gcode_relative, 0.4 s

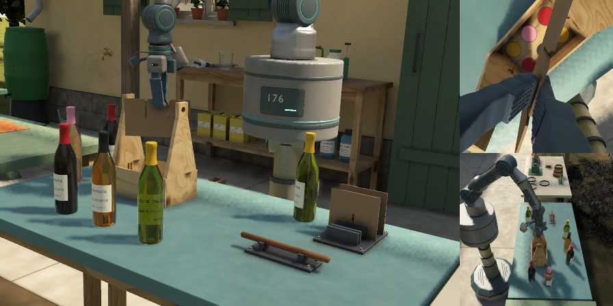R 474 -290 265, -1 2 -100, -98 -21 0, 2. Base. Camera 1917 372 514, -93 -29 -23, -30 95 4

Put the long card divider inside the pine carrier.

G91 G1 X3.2 Y-4.6 Z-23.9 A0.0 B0.0 C0.0 S0.0
